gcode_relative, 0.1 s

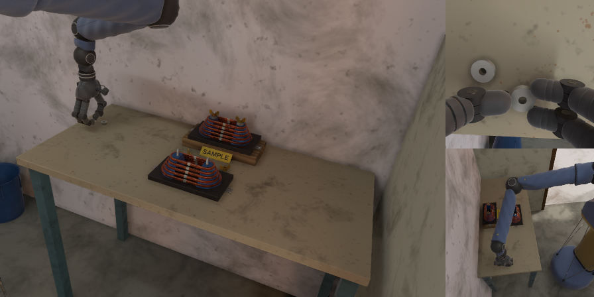R 822 -156 26, 1 0 -100, -94 33 -1, 16, tips 0 -19 158, 15 19 160, -15 18 160. Base. Camera -434 -689 702, 86 0 -51, 5 -99 9

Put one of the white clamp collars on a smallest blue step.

G91 G1 X-16.2 Y-21.5 Z9.6 A0.0 B0.0 C0.0 S13.5
M100 (middle) 0.0 1.1 1.1
